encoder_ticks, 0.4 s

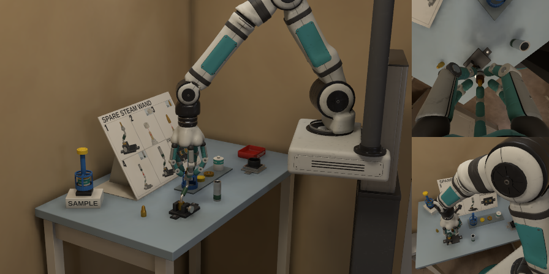R joints -19 21 121 0 38 -133, 480 147 133, 0 0 -100, -88 47 0, 32, tips 0 -24 146, 23 -7 146, 14 19 146, -15 19 147, -23 -8 147. Torso joints 698. Base. Camera 10 1860 814, 22 -93 -31, -97 -24 1
1831,2287,3424,2051,2481,533,32,0,-24,146,23,-7,146,14,19,146,-15,19,147,-23,-8,147,698,0,0,2048

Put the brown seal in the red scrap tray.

1831,2288,3424,2051,2480,532,23,0,-20,146,19,-6,146,11,15,146,-12,15,147,-18,-6,147,698,0,0,2048
